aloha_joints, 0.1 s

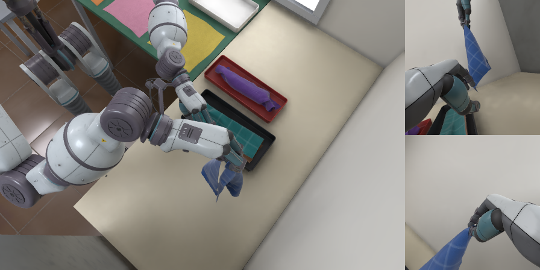R joints 46 20 -34 117 12 -71 29, 730 7 426, 52 18 -83, 79 26 55, 0, tips 20 52 151, 29 67 154, 5 66 152. L joints 5 39 -34 122 -27 -32 73, 558 99 135, 58 -34 -74, -78 5 -63, 45, tips 21 -25 153, 30 -90 155, 6 -91 155. Torso joints 569. Base. Camera 784 -166 1047, -21 27 -94, 78 63 0
[0.079, 0.687, -0.595, 2.127, -0.472, -0.551, 1.281, 0.38, 0.021, -0.025, 0.153, 0.030, -0.090, 0.155, 0.006, -0.091, 0.155, 0.809, 0.345, -0.591, 2.036, 0.218, -1.236, 0.511, 0.00, 0.020, 0.052, 0.151, 0.029, 0.067, 0.154, 0.005, 0.066, 0.152, 0.569, 0.000, 0.000, 0.000]

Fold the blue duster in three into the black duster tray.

[0.079, 0.687, -0.596, 2.127, -0.471, -0.551, 1.280, 0.38, 0.021, -0.025, 0.153, 0.030, -0.090, 0.155, 0.006, -0.091, 0.154, 0.825, 0.340, -0.593, 2.036, 0.245, -1.238, 0.498, 0.00, 0.024, 0.064, 0.147, 0.029, 0.058, 0.151, 0.006, 0.065, 0.152, 0.569, 0.000, 0.000, 0.000]
